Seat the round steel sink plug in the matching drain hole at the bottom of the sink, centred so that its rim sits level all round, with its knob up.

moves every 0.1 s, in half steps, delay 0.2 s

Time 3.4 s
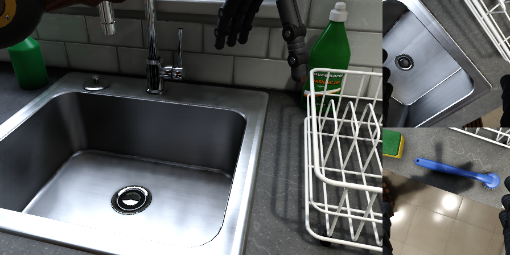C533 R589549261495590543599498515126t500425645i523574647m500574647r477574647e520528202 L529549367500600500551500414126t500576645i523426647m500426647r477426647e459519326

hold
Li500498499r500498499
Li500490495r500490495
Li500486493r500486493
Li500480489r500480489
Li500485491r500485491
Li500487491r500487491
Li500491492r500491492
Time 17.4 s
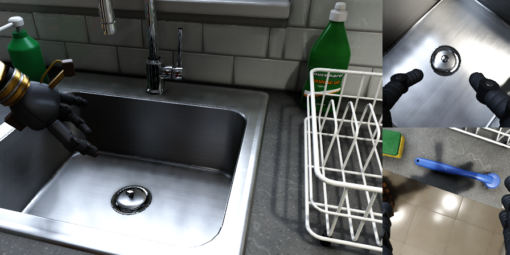C533 R589549261495590543599498515126t500425645i523574647m500574647r477574647e520528202 L453596380555580524539500408054t500537645i523397629m500465647r477397629e343525338

hold
hold
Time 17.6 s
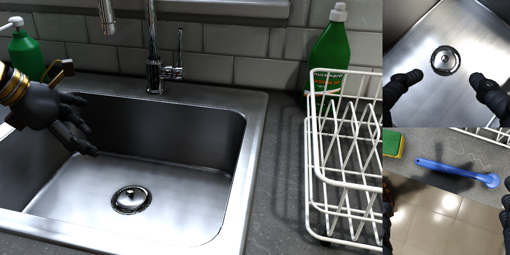C533 R589549261495590543599498515126t500425645i523574647m500574647r477574647e520528202 L453596380555580524539500408054t500537645i523397629m500465647r477397629e343525338

done
